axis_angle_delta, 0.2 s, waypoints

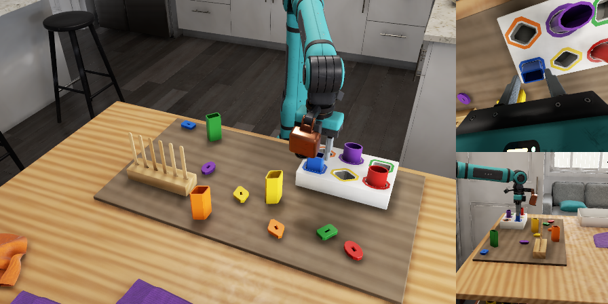R 448 283 983, -1 0 -100, -19 98 0, 50. Camera 1287 686 1652, -62 -52 -59, -62 78 -4

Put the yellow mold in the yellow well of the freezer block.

position: 3.0 -1.1 3.7; rotation: 0.00 0.01 -1.00 8.0
